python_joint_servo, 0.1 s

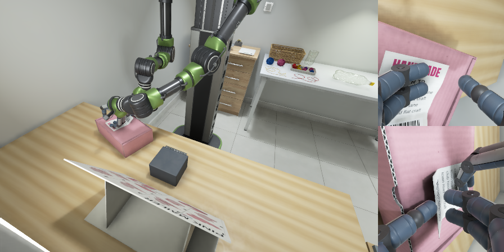R joints -15 -7 110 -4 -96 30, 518 -170 109, 72 -21 -67, 64 -19 75, 7, tips 0 -13 144, 12 12 146, -12 12 145. L joints -26 35 41 81 -61 82, 599 -214 105, 2 -59 -81, 2 -81 59, 32, tips 0 28 145, 12 -21 145, -12 -21 145. Torso joints 656. Base. Camera 1031 346 619, -72 -28 -64, -41 91 7
right.servo_j([-0.256, -0.121, 1.914, -0.074, -1.670, 0.529])
right.gripper.move(0.007)
right.move_thumb(0.000, -0.013, 0.144)
right.move_index(0.012, 0.012, 0.146)
right.move_middle(-0.012, 0.012, 0.145)
left.servo_j([-0.450, 0.610, 0.721, 1.418, -1.056, 1.428])
left.gripper.move(0.032)
left.move_thumb(0.000, 0.028, 0.145)
left.move_index(0.012, -0.021, 0.145)
left.move_middle(-0.012, -0.021, 0.145)
torso.move(0.656)
base.move(0.000, 0.000, 0.000)

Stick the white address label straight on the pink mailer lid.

right.servo_j([-0.254, -0.118, 1.911, -0.074, -1.671, 0.528])
right.gripper.move(0.018)
right.move_thumb(0.000, -0.020, 0.146)
right.move_index(0.012, 0.014, 0.146)
right.move_middle(-0.012, 0.015, 0.146)
left.servo_j([-0.449, 0.621, 0.677, 1.442, -1.056, 1.391])
left.gripper.move(0.046)
left.move_thumb(0.000, 0.027, 0.146)
left.move_index(0.012, -0.036, 0.149)
left.move_middle(-0.012, -0.035, 0.149)
